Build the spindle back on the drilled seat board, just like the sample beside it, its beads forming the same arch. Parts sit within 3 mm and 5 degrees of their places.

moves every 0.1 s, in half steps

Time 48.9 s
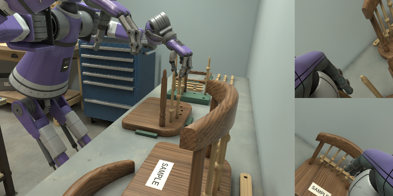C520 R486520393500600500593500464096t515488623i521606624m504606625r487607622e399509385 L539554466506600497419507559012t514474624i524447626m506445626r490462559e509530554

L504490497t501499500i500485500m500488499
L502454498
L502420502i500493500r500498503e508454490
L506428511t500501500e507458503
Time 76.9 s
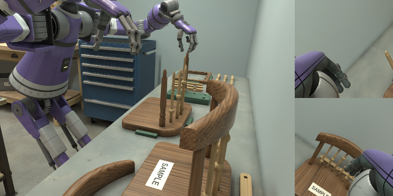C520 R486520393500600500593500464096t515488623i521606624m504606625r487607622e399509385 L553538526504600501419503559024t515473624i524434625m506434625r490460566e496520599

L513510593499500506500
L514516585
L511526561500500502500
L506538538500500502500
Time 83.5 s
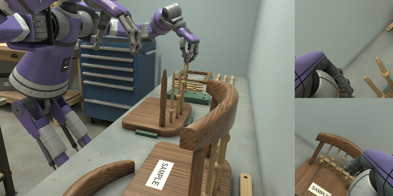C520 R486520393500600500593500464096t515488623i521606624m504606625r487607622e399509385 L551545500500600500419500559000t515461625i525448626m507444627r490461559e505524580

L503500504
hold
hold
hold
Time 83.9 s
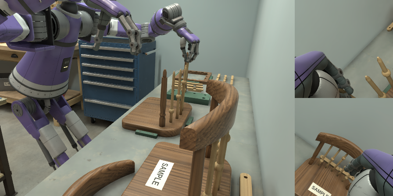C520 R486520393500600500593500464096t515488623i521606624m504606625r487607622e399509385 L551545501500600500419500559000t515461625i525448626m507444627r490461559e505524580

L496500499
L492500500501500496500
L490500500
L490500500501500496500
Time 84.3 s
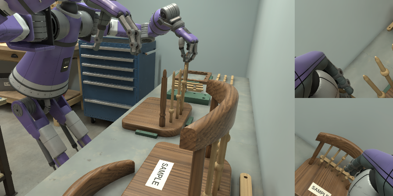C520 R486520393500600500593500464096t515488623i521606624m504606625r487607622e399509385 L550545501502600501419502559000t515461625i525448626m507444627r490461559e505524581

L491500498501500496500
L491500498501500496500
L489500498501500496500
L492500500499500494500
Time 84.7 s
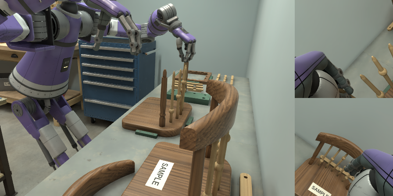C520 R486520393500600500593500464096t515488623i521606624m504606625r487607622e399509385 L548545500506600501419504559000t515461625i525448626m507444627r490461559e504524582

L496500499499500496500
L498500500
hold
hold
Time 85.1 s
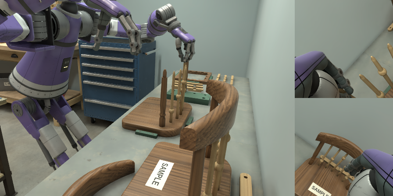C520 R486520393500600500593500464096t515488623i521606624m504606625r487607622e399509385 L548545500508600501419505559000t515461625i525448626m507444627r490461559e504525582

hold
hold
hold
L502502500
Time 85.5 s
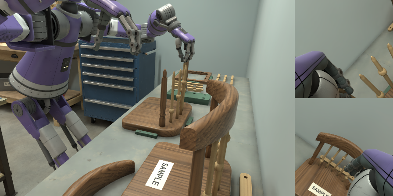C520 R486520393500600500593500464096t515488623i521606624m504606625r487607622e399509385 L548545500508600501419505559000t515461625i525448626m507444627r490461559e504525582

L504504499
L504506499
L504506501
L502510502
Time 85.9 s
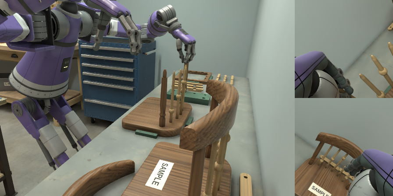C520 R486520393500600500593500464096t515488623i521606624m504606625r487607622e399509385 L549547500507600501419505559000t515461625i525448626m507444627r490461559e504525582

L500512500
L500508500
hold
hold
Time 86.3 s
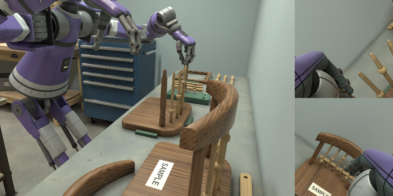C520 R486520393500600500593500464096t515488623i521606624m504606625r487607622e399509385 L549548500508600501419505559000t515461625i525448626m507444627r490461559e504526582

L500500500
L500502500m500503499r500501500
L500508498
L499514496r500501500
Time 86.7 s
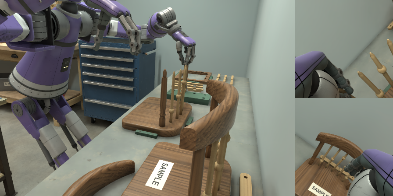C520 R486520393500600500593500464096t515488623i521606624m504606625r487607622e399509385 L549549500508600501419505559000t515461625i525448626m507444627r490462559e504526582

L499522496r500501500
L500524498
L500518500m500502499r500501501
L500512500
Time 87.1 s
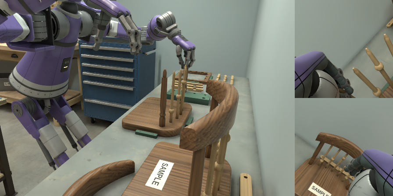C520 R486520393500600500593500464096t515488623i521606624m504606625r487607622e399509385 L548553500508600501419505559000t515461625i525448626m507444627r490463560e503528583

hold
L500502500
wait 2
Lt501502500i500501500m500501500
Li500501500m500501500
Lt502502500m500501500
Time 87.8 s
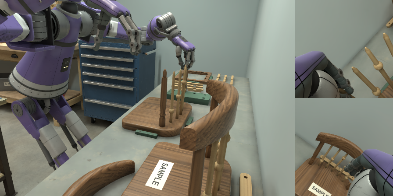C520 R486520393500600500593500464096t515488623i521606624m504606625r487607622e399509385 L548554500508600501419505559002t516462625i525448626m507444627r490463560e503529583

Lt502502499i499500500m500500499
Li500499500
Lt500503500m500499500
Lt498506501m500500501
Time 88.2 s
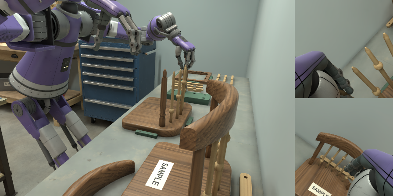C520 R486520393500600500593500464096t515488623i521606624m504606625r487607622e399509385 L548554500508600501419505559004t518465624i525448626m507443626r490463560e503529583

Lt497507501
Lm500501500
Lt498505500
Lt499504500
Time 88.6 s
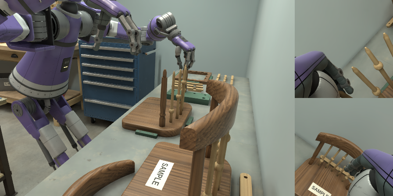C520 R486520393500600500593500464096t515488623i521606624m504606625r487607622e399509385 L548554500508600501419505559011t515472625i525447626m507444627r490463560e503529583

Lt499503500
hold
Lt501493499i499492499m499495498r500498505
L502498500t501499499i500485500m499490498
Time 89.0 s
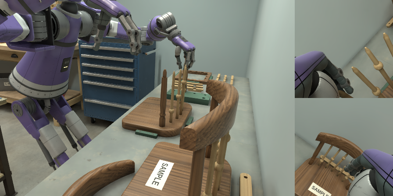C520 R486520393500600500593500464096t515488623i521606624m504606625r487607622e399509385 L548554500508600501419505559014t514473625i525446625m507443626r490463561e503529583

L504484497i499486500m499489499r500498504
L502446498m500493500r500498502
L500418502t500502500e512458489
L503426514e506460501
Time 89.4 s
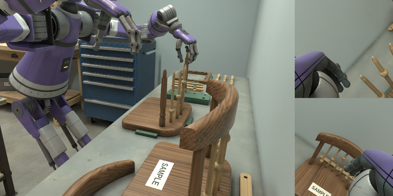C520 R486520393500600500593500464096t515488623i521606624m504606625r487607622e399509385 L549544500508600501419506559026t515473624i524433625m506433625r490460566e505524581

L507452533500500502500
L513472561
L517484580501500504500
L520492596499500504500
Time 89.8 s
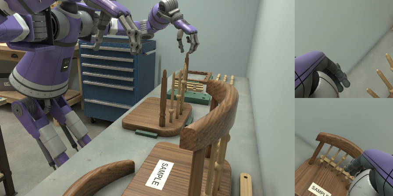C520 R486520393500600500593500464096t515488623i521606624m504606625r487607622e399509385 L551537509507600501419505559026t515474624i524432625m506433625r490460566e502520588

L521494602
L522498604499500504500
L522498604
L524498603501500504500
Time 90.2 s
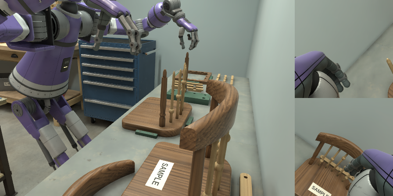C520 R486520393500600500593500464096t515488623i521606624m504606625r487607622e399509385 L556535534503600500419503559026t515474624i524432625m506433625r490460566e493519602

L521500600501500504500e466486542
L520506594499500504500e465484540
L517512580e472490530
L512526559500500502500
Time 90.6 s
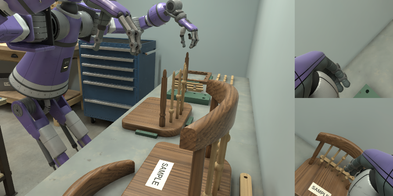C520 R486520393500600500593500464096t515488623i521606624m504606625r487607622e399509385 L559536552501600500419501559026t515474624i524432625m506433625r490460566e486517611

L507538533
L503546514
L501548504
L500542498
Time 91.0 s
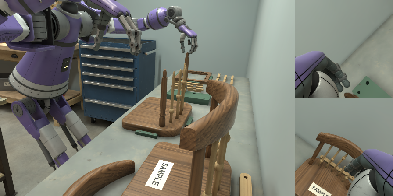C520 R486520393500600500593500464096t515488623i521606624m504606625r487607622e399509385 L560546559500600500419500559026t515474624i524432625m506433625r490460566e483519613

L500532498
L500516500
hold
hold
Lt500496500i500504500m500504500
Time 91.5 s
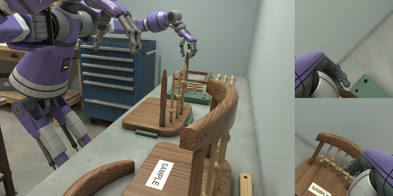C520 R486520393500600500593500464096t515488623i521606624m504606625r487607622e399509385 L560550559500600500419500559026t515474624i524432625m506433625r490460566e482519614

Lt500495500i500505500m500505500
Lt500495500i500505500m500505500
Lt500496500i500506500m500505500
Lt500497500i500505500m500505500
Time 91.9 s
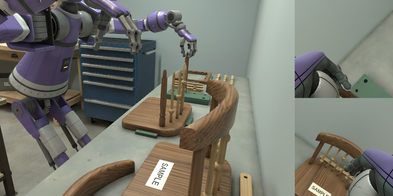C520 R486520393500600500593500464096t515488623i521606624m504606625r487607622e399509385 L560550559500600500419500559015t515468624i524438626m506438625r490460566e482519614

Lt500496500i500506500m500505500
Lt500496500i500506500m500505500
Lt500501500i500506500m500501500
Li500506500m500500499
